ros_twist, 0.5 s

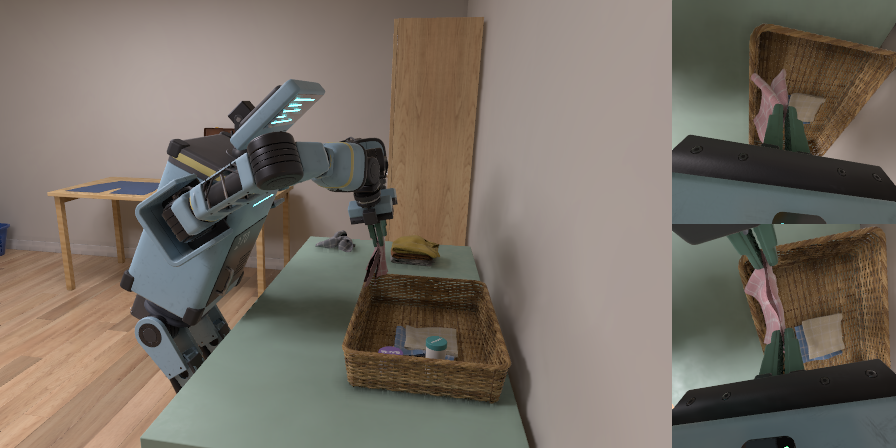R 497 -53 250, 20 27 -94, 98 0 21, 4. L 497 43 248, 20 -20 -96, 98 -1 21, 5. Base. Camera 622 -1301 622, -18 95 -25, 98 19 1

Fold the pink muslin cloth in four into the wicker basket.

right_twist: {linear: {x: 0.000, y: 0.000, z: 0.000}, angular: {x: 0.00, y: 0.00, z: 0.00}}
right_gripper: {position: 0.000}
left_twist: {linear: {x: 0.000, y: 0.000, z: 0.000}, angular: {x: 0.00, y: 0.00, z: 0.00}}
left_gripper: {position: 0.006}
cmd_vel: {linear: {x: 0.001, y: 0.000}, angular: {z: 0.000}}
